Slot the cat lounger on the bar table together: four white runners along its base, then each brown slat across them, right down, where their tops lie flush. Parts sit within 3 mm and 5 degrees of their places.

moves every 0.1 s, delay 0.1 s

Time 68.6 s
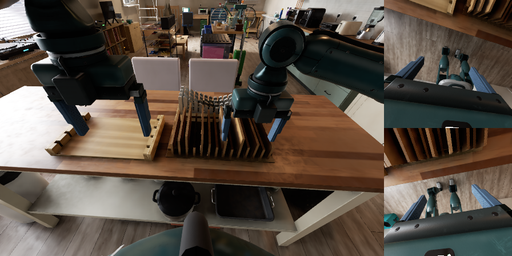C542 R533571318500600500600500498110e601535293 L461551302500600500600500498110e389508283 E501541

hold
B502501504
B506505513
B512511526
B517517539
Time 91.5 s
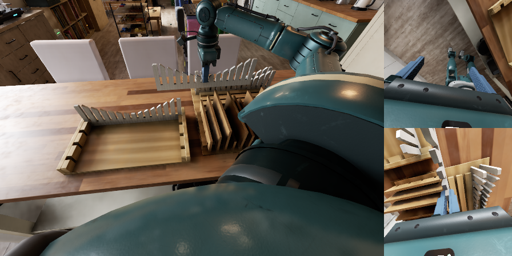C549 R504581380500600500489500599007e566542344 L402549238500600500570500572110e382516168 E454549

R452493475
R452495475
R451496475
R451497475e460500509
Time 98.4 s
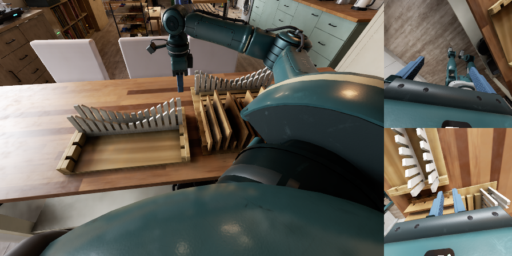C549 R491585375499600500489500599022e559543347 L402548238500600500570500572110e382516168 E454549

R545506529
R545507529
R545506528
R545507528500500499500
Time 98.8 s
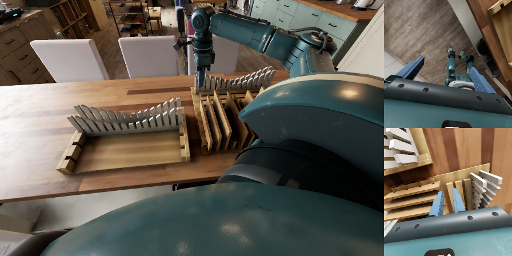C549 R507587386499600500489500599022e567542343 L402548238500600500570500572110e382516168 E454549

R545506529
R544506529
R545506529
R544506528
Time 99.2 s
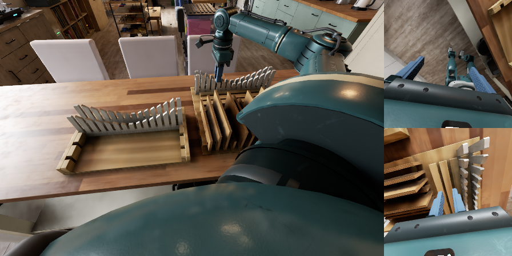C549 R527590398500600499489500599022e573542340 L402548238500600500570500572110e382516168 E454549

R542506526
R537506523
R529505519501500499500e497498503
R521506514
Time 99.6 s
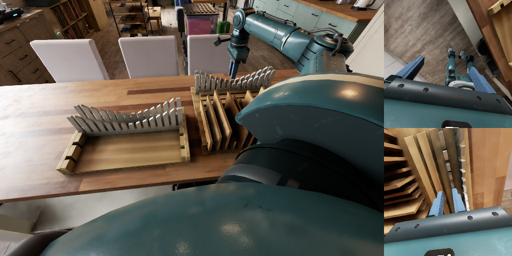C549 R544593409499600500489500599022e574542340 L402548238500600500570500572110e382516168 E454549

R511506508
R505507503
hold
hold
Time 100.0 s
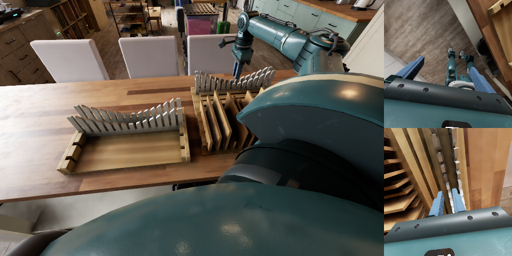C549 R548596412500600500489500599022e572542340 L402549238500600500570500572110e382516168 E454549

hold
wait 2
R500505500
R500511500
R500518500500499501500
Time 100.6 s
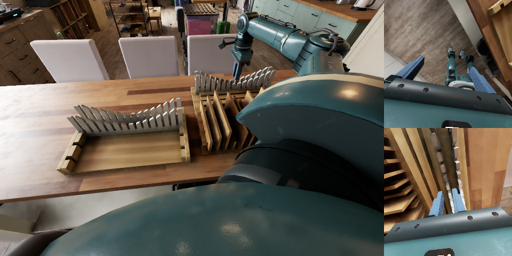C549 R548597412500600500489500599022e573542340 L402549238500600500570500572110e382516168 E454549

R500522500
R501522500
R500520500
R500515500
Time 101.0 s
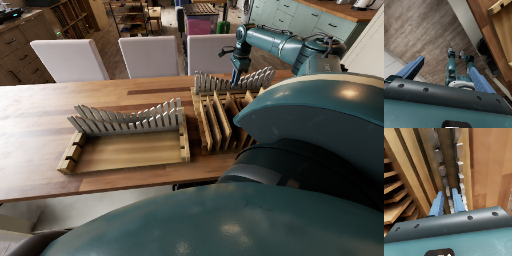C549 R548607412499600500488500599022e572544341 L402549238500600500570500572110e382516168 E454549

R500510499
R500505500
hold
hold
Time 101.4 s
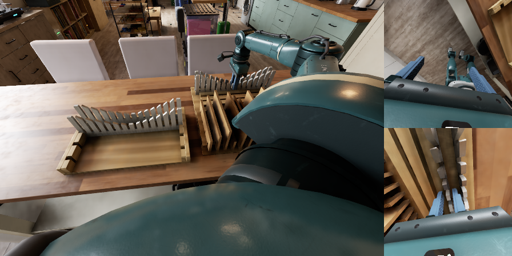C549 R548610412499600500488500599022e572545341 L402549238500600500570500572110e382516168 E454549

R500500500500500500478
hold
hold
hold
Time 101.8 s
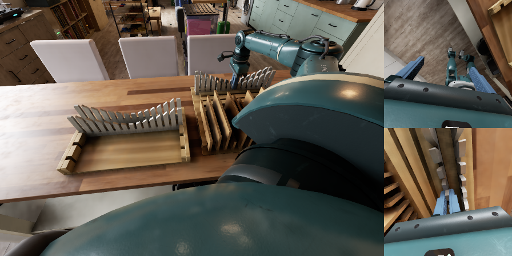C549 R548610412499600500488499599007e572545341 L402549238500600500570500572110e382516168 E454549

hold
hold
R500494500
R499486499
R498473499
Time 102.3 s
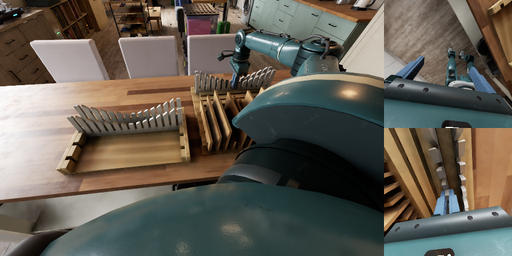C549 R548608412499600500488500599007e572545340 L402549238500600500570500572110e382516168 E454549

R495464497
R484466488
R471474479
R462480473
